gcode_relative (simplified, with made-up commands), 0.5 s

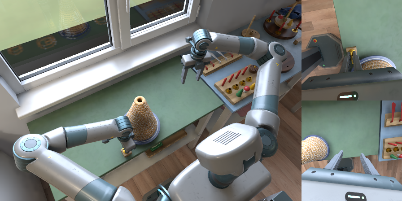R 512 -299 249, -1 0 -100, -26 -97 0, 71. L 427 134 45, 0 0 -100, 100 0 0, 10. Base. Camera 31 286 1131, 45 -32 -83, -53 -85 4

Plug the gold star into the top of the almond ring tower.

T2 G91 G1 X7.8 Y-11.2 Z73.0 A0.0 B0.0 C0.0 S0.0
